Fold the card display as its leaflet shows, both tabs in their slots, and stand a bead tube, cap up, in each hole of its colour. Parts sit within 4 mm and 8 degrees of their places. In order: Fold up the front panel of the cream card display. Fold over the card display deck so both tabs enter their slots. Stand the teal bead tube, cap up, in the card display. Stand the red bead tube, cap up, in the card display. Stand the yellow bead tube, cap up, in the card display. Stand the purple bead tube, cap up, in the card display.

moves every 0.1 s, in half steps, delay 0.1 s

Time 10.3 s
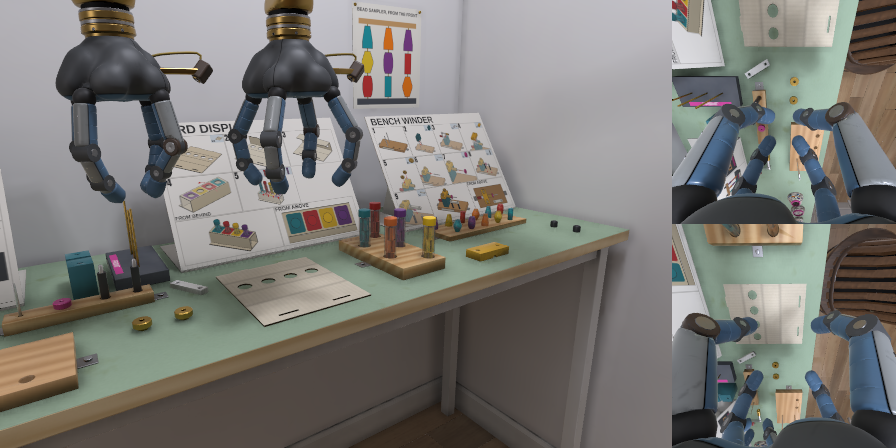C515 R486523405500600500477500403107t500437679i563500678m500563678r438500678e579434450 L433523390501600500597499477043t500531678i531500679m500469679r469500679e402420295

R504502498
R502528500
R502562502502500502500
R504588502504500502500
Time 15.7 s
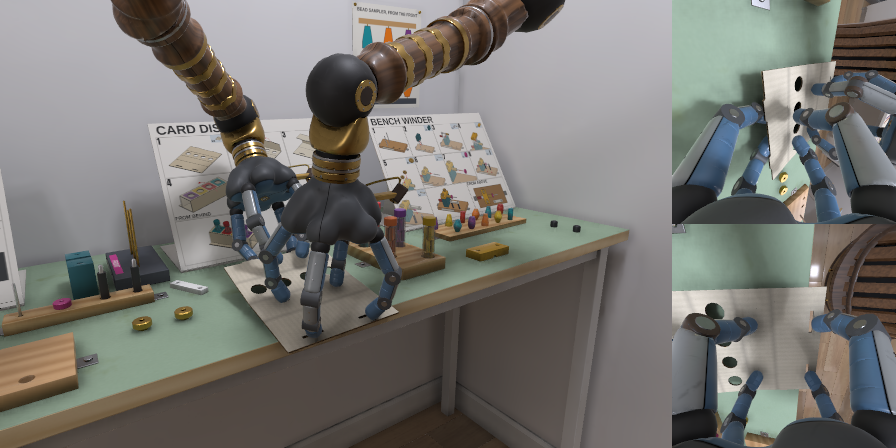C515 R496566389495599509478508403106t500437679i566500679m499563679r437501678e580457437 L479559418532580449590457490045t500531678i533499679m501468679r469500679e452450364

R499522512477500486500i501499501m499499501 L507476491492500495500i499501499
Rr500499501 L510458483485500491500
Ri500498501m499498500 L514450479481500488500
Rt500498501i499498501m500499500 L516456475481500488500i497502499m498502499
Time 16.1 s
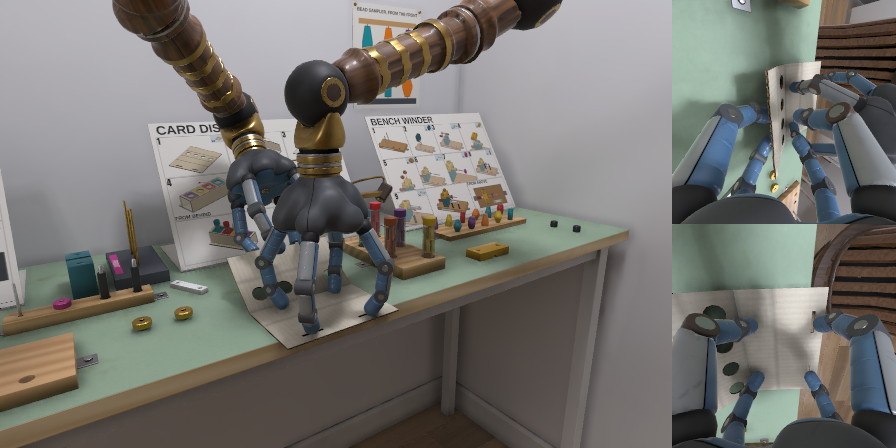C515 R496566390500600499478499402106t500438678i566501679m499563679r438502678e580457437 L481552415537573442587451495045t500532679i534499679m501467680r469500679e452449364

Ri498498501r499497502 L516466473481500488500m498503499
L516476475481500488500
R504516500i497498501m501499500r498497502 L512484481487500493500i496503498
L507492489i496503498m498503499
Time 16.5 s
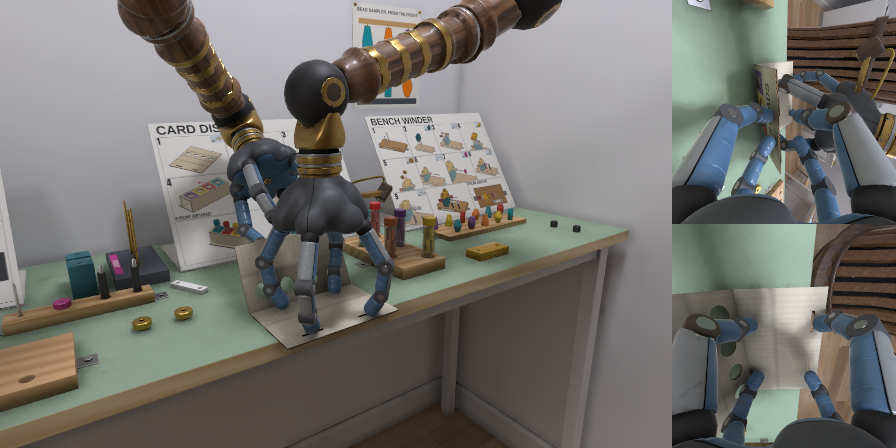C515 R496566390500600499478499402106t500437679i566500679m499563679r438501678e580457437 L484546410542563434583445501044t500532679i533499679m500468679r469500679e454451365

Ri496498500m501500500r497497502 L503498494i496503498
Ri495498500r497496502 L500502500m499502499
L493512511506500503500
Rt500499500i494498500m501501500 L486524525513500507500
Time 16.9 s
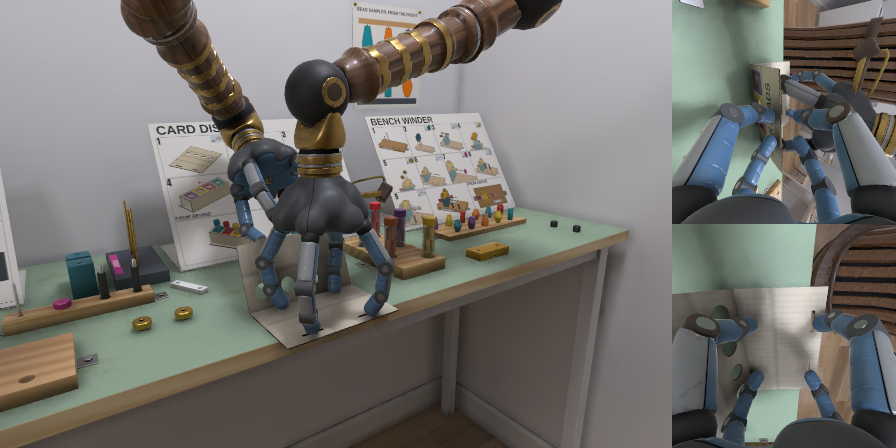C515 R496566390500600499478499402106t500437679i566500679m500562679r438501679e580457437 L483547411542563435584445500042t500532679i531501678m499470678r469500679e456451366

Rr496496502 L481536528517500512500m501499500
R504516502i493498500m500501500 L484544527521502514500i499500500
R504514504504500502500 L489548515521502514500i500500501e491500493
R501510506510500505500i492498500 L496550504521500512500e477504482
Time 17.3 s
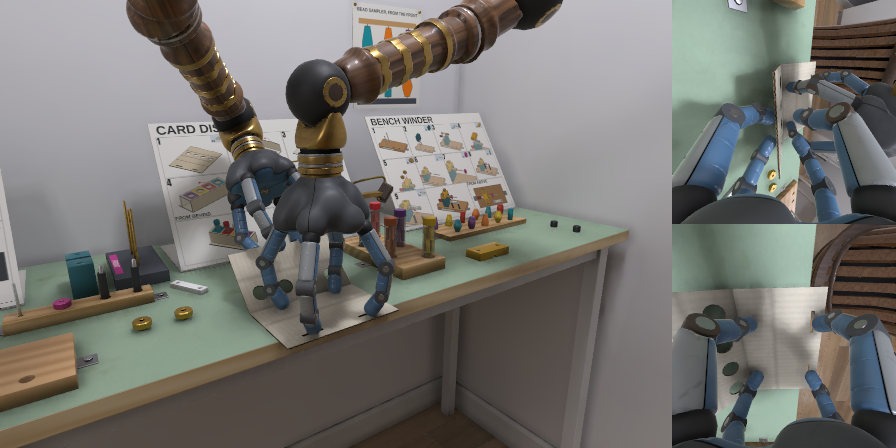C515 R496566390499600500478500402107t500436679i565500679m500563679r437501679e580457438 L480556417535575444588453493043t500532679i530501678m500469678r469500679e456451366

R492508519512502505500r496496501 L495534508515500509500i501499501
R481510536508504505500t500501500 L488512519508500505500i502499501
R476510548504506502500m498497500 L480500522
R473512552i491495500m497496500r500501499 L476498518504500502500
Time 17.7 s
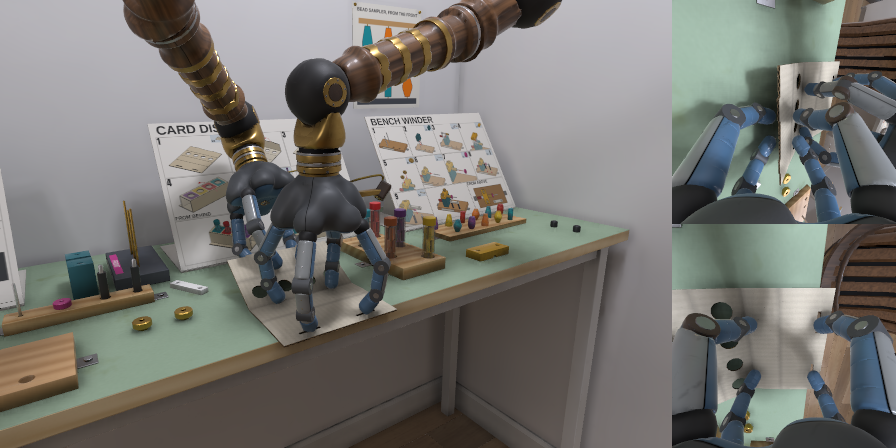C515 R494566394499600502476502403114t500437679i570506679m507570679r436499680e579456438 L477561420532580449590457490043t500532679i531500679m500469678r469500679e457451367

R478512546506504505500i486493499m495491499r500500499 L475498512506500503500
R485510533506504505500t500502499i491491499m492494499r502498499 L473498510506500503500
R500496500504498502500t500505499i495499499m498492499r508499499e498492504 L480498504506500505500
R505474490508494505500t500506499m498493499r509499499e499482512 L492496497508500505500
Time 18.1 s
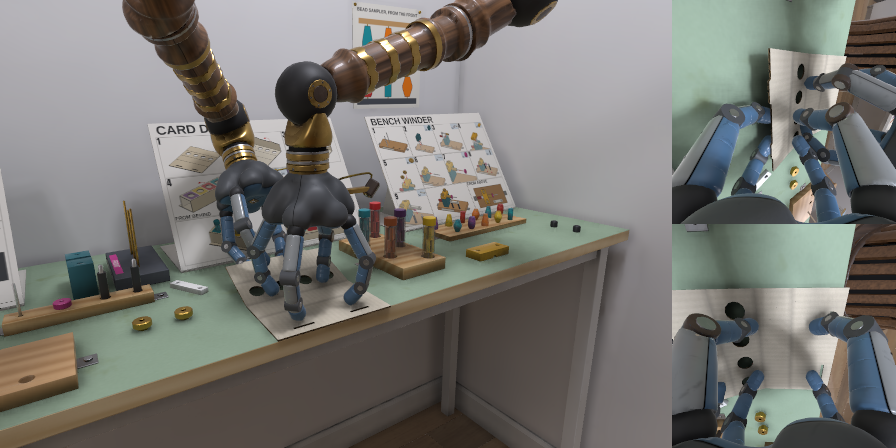C515 R491566400498600504475503403103t500440678i560499678m500563678r441500678e579455438 L471561423530582452591460489044t500532679i532500679m500469678r469500679e456450367

R519470466515494509500t500498501i502500501m499499501r497500501 L499496492508500505500
R540484437525496514500t500494501i505500501m500504501r492500501 L503496490508500505500
R549506424530498519500 L503496490508500505500
R547518424532500521500 L501498490508500505500
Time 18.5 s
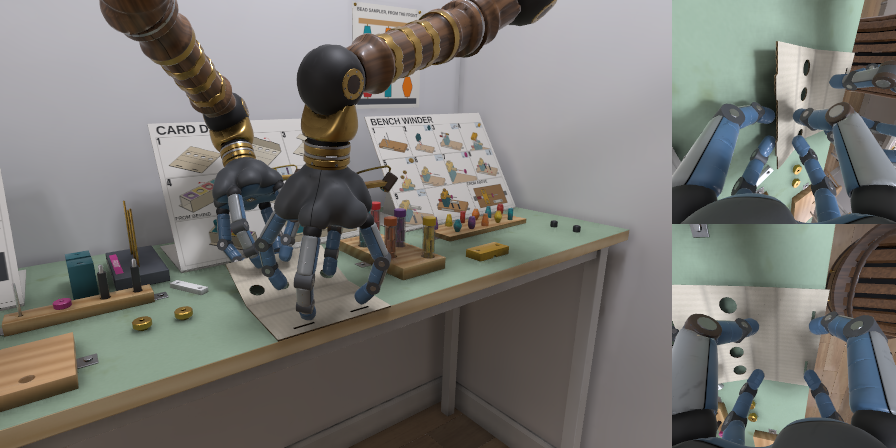C515 R497563390488597519477516404105t500438679i562500679m500562679r438500679e580457438 L471561422527586456592464486044t500532679i532500679m500469678r469500679e448449362

R540526433532500521500 L499500494506500503500
R533530447532500519500 L501500494506500503500
R521526466527498516500 L500500496506498503500
R513518485521492512500
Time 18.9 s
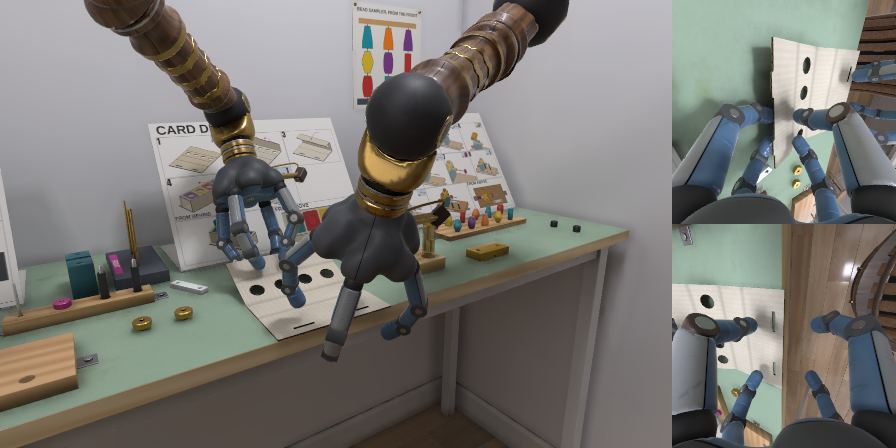C515 R503568379474588539474533409107t500437679i563500679m500563679r437500679e578466429 L471561421525588461593467485044t500532679i532500679m500469678r469500679e443449358

R508512497517488510500 L502498498500500500500
R508510499513488509500
R508510497513488509500
R508510497513488509500e486498495
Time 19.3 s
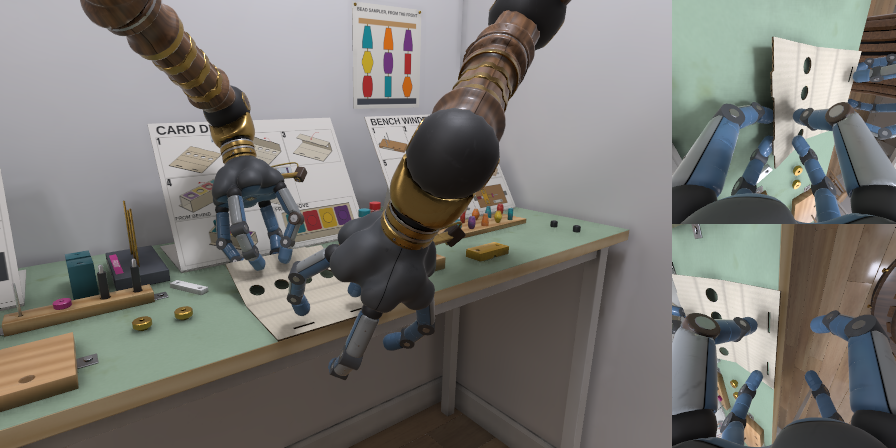C515 R504570379464581546480542411107t500437679i563500679m500563679r437500679e576467427 L471561421525588460593467485044t500532679i532500679m500469678r469500679e443449358

R508510499513488509500
R508510501513488509500
R506508499509492507500
hold
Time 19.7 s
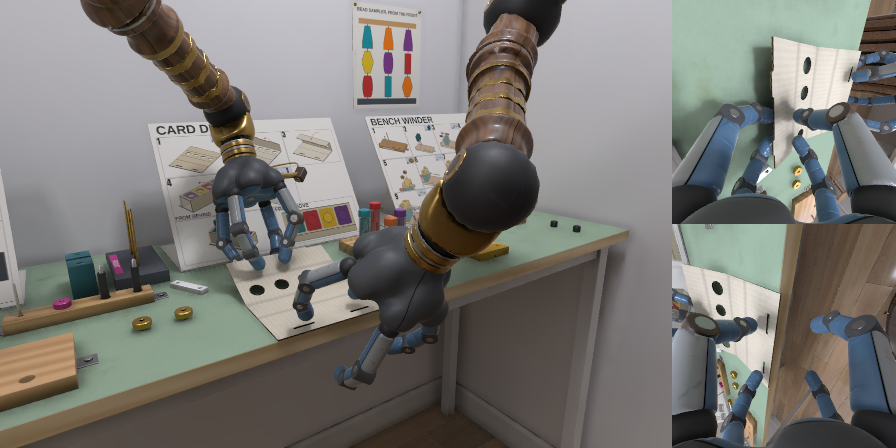C515 R505572379455574550484548414107t500437679i563500679m500563679r437500679e574467425 L471561421525588460593467485044t500532679i532500679m500469678r469500679e443449358

hold
R506500480498512500500
R511502463498524500500 L502498500
R512508459500528500500 L502498502
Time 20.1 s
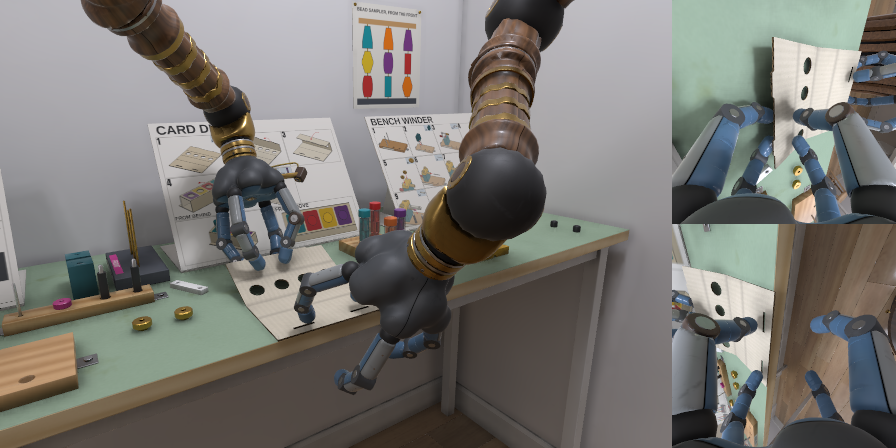C515 R506572375460575553477547415107t500437679i563500679m500563679r437500679e574472421 L471561422525588460593467485044t500532679i532500679m500469678r469500679e444449358

R507512468500526502500
R504516482500516502500 L502500502
R502516496
R497510508 L502500502
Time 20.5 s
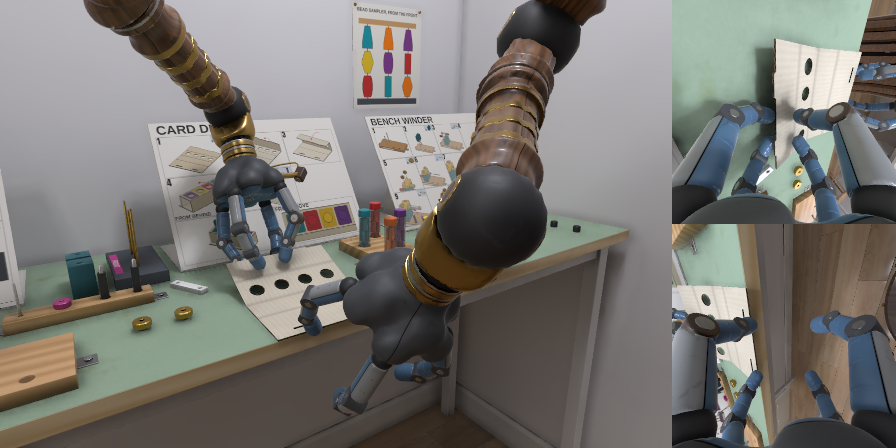C515 R507576371466574558466547419107t500437679i563500679m500563679r437500679e575479413 L471562422525588460593467485044t500532679i532500679m500469678r469500679e445449359

R493502515 L502498502
R490498517
R490498519
R492500517
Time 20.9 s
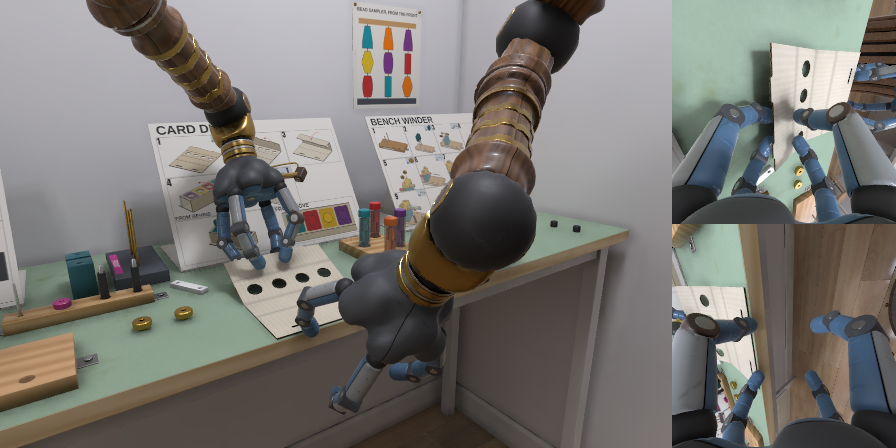C515 R506576374465574557466547418107t500437679i563500679m500563679r441503677e575477415 L471561423525588460593467485044t500532679i532500679m500469678r469500679e445449359

R497500512r494497502 L504498498
R499494508r492495503 L504500496
R501484506500500498500r491495503
R501484512500488496500r491495502 L503498494
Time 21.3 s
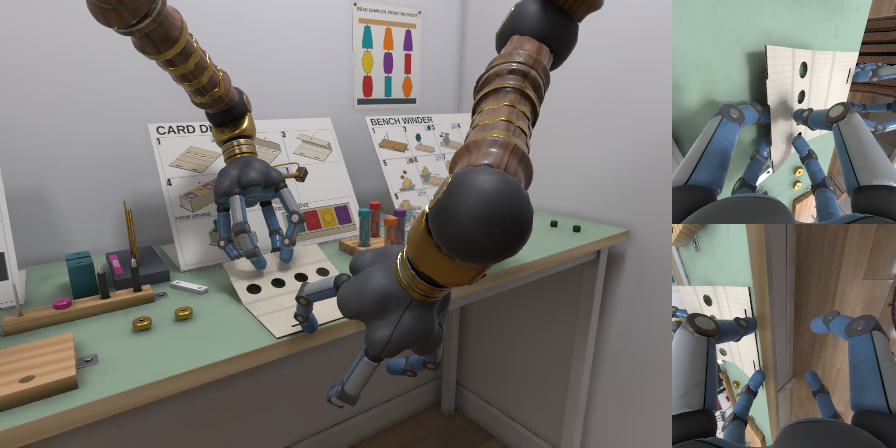C515 R505574375465574557467547418107t500437679i563500679m500563679r436499679e575476416 L471562422525588460593467485044t500532679i532500679m500469678r469500679e445449359

R503486516500478496500r499500500 L505496494
R503492510500484498500r502501499
R504496502r503502499
hold
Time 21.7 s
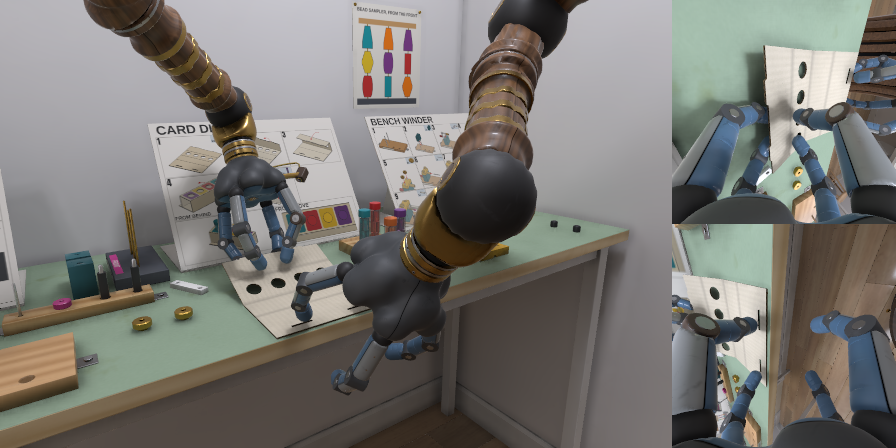C515 R505572378460574553477548415107t500437679i563500679m500563679r436499679e574471422 L471562422525588460593467485044t500532679i532500679m500469678r469500679e444449358

R502498500500500500500
hold
hold
hold
R500500500
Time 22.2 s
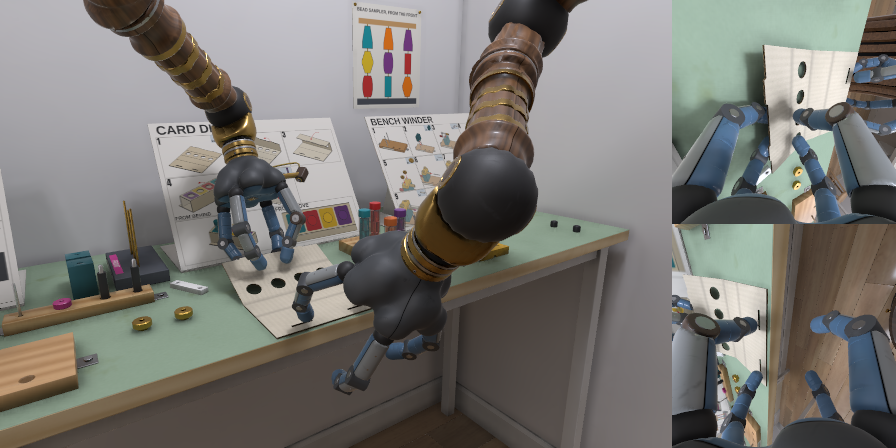C515 R505572378460575553477548415107t500437679i563500679m500563679r436500679e575471422 L471561422525588460593467485044t500532679i532500679m500469678r469500679e444449358

hold
hold
hold
R504502502502492502500 L503500494506500505500e488492495
R508504505506484505500 L503502488511500507500
